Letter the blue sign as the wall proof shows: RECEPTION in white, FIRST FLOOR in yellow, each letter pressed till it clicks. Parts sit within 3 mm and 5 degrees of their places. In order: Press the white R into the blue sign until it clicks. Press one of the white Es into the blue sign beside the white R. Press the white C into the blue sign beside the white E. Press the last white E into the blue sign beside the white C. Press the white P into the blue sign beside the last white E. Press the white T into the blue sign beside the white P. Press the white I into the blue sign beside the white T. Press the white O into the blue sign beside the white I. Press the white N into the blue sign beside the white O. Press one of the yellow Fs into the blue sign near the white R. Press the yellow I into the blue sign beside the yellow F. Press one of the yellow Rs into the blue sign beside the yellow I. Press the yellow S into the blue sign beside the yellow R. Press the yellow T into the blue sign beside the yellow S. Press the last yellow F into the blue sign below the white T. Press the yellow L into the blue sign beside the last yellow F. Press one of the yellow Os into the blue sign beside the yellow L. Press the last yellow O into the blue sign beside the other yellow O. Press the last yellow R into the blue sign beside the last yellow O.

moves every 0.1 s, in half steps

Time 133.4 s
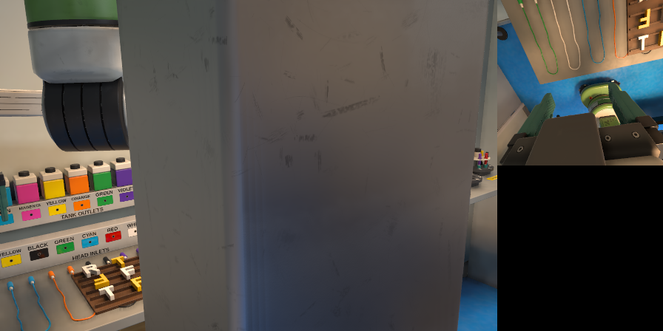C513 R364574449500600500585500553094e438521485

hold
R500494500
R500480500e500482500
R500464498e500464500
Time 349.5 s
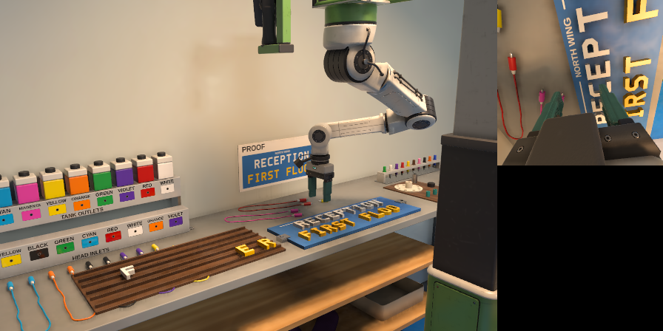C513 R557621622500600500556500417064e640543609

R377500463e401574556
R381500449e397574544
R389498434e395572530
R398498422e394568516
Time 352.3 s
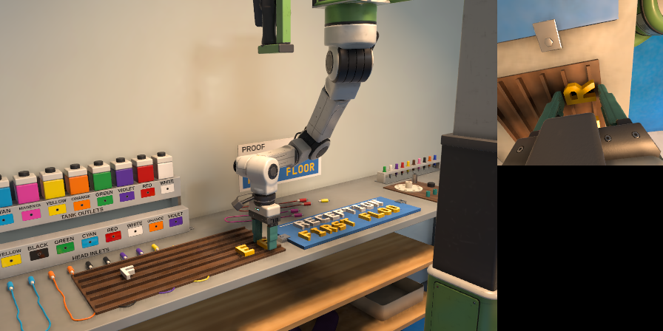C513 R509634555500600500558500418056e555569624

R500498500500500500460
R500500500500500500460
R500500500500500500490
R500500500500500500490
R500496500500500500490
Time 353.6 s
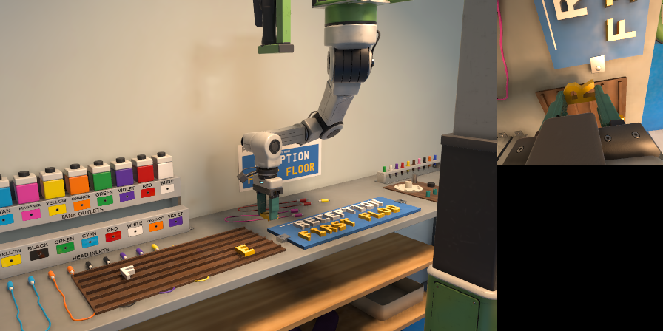C513 R513621583500600500558500418049e569554640

R551500615e603426540
R562500609500502498500e609428526
R574500600
R584500592
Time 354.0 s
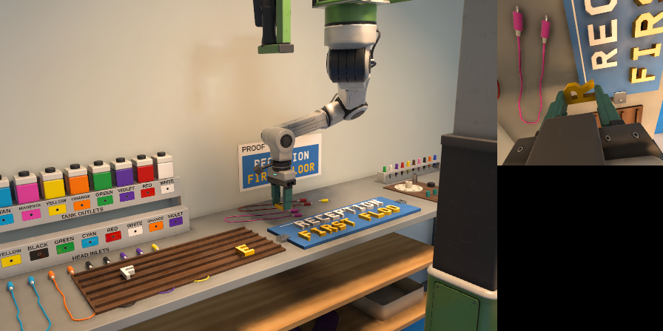C513 R527621606500600500557500418049e592539646

R596500582
R604498572e618426477
R611498558
R617500545
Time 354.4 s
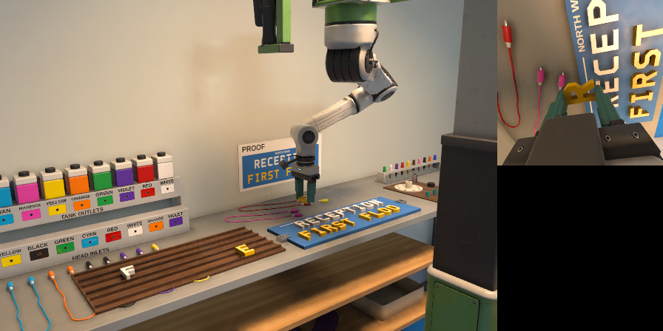C513 R551621620500600500557500418049e616522642

R621500535
R623498529e595436438
R623498525e608462408
R623500523e609484384
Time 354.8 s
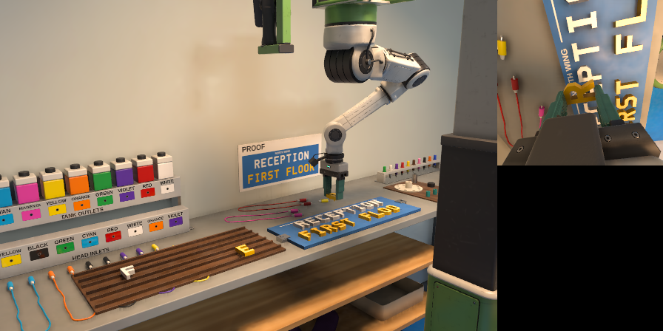C513 R577621627500600500557500418049e638510627

R625500523500502500500e599494370
R625500523e579498372
R625500523e561498381
R623500523e546500393
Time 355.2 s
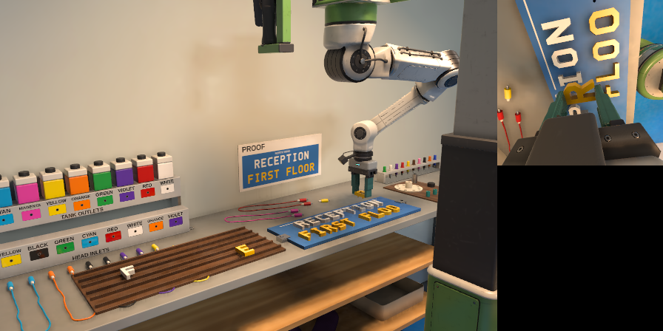C513 R604621632500600500556500417049e656509600

R625500523e532496411
R623498523e520494432
R617500523e515512436
R604506520e509522448
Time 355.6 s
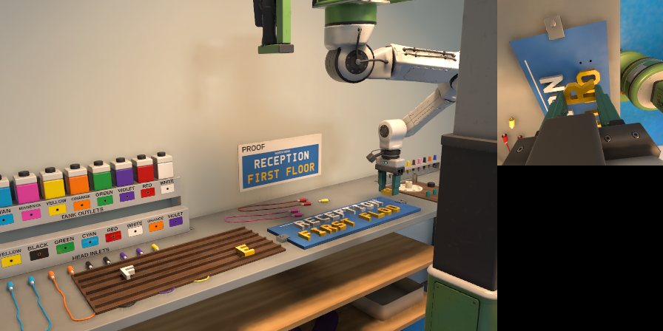C513 R630621637500600500556500417049e661509583

R578524514e503524470
R548538509
R522540504
R506530502
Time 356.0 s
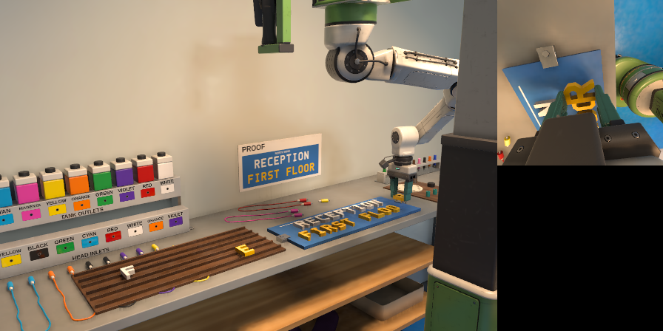C513 R639628639500600500556500417049e661515580

R500516500
R498504500
hold
hold
R500510500
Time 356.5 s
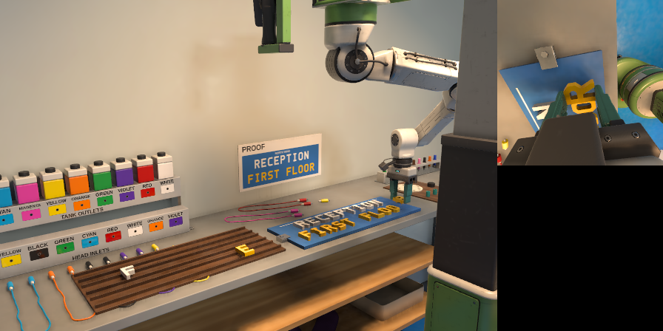C513 R639629639500600500556500417049e661516580

R500520500
R498522500e496524496
R500516500e496528492
R500512500e498522486
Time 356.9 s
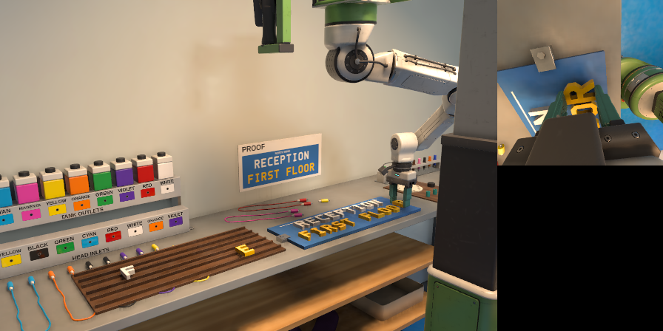C513 R639634639500600500556500417049e660521580

R500512500e498520486
R500514500e496520494
R500514500
R500516500
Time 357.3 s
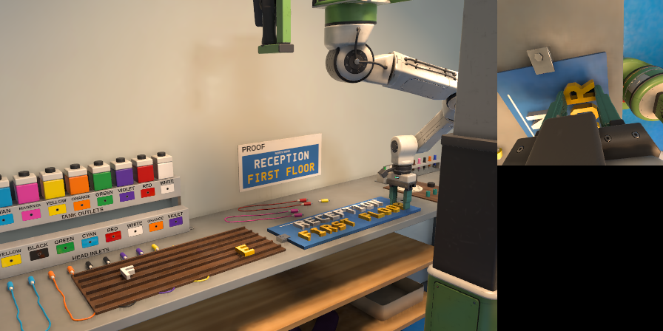C513 R639636639500600500556500417049e659524578

R500524500
R500528500
R500526500
R500512500
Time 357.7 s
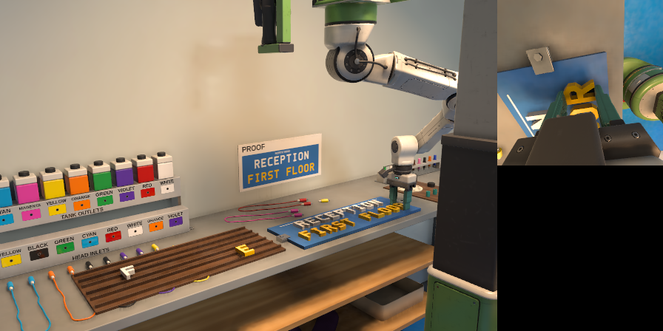C513 R639636639500600500556500417049e659525578

R500498500
R500496500
hold
hold
R500496500500500498515
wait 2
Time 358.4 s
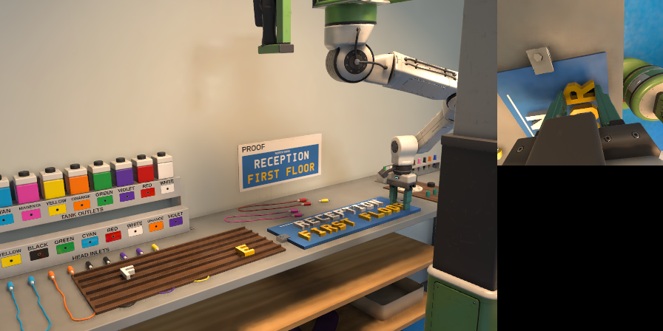C513 R639636639500600500556500417049e660524578

hold
R500496500
hold
R500494500
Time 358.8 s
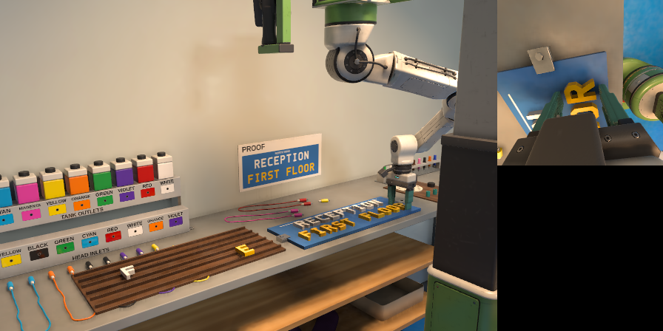C513 R639635639500600500556500417064e660524579

R500486500
R500470500
R500450498
R504430496500500500530
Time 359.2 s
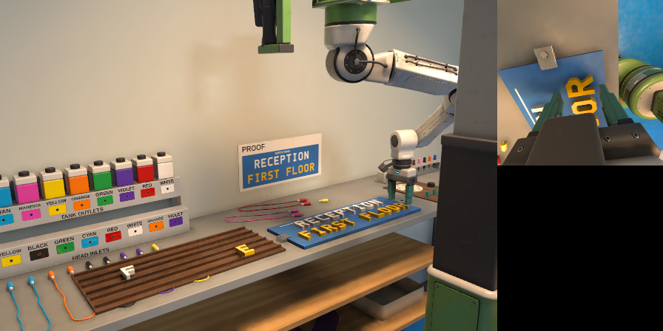C513 R639629639501600500556500417064e661519578

R506416492e513442472
R510408488
R512406482
R514416480
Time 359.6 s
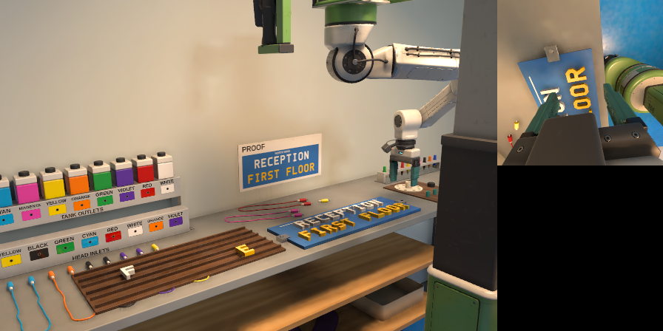C513 R641610636501600500556500417082e663505571

R512436480
R510456484
R506472490
R504486496
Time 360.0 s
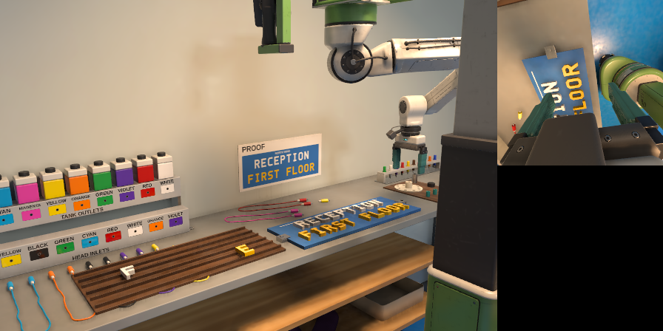C513 R643599633501600500556500417094e664496566

R502496498
hold
hold
hold
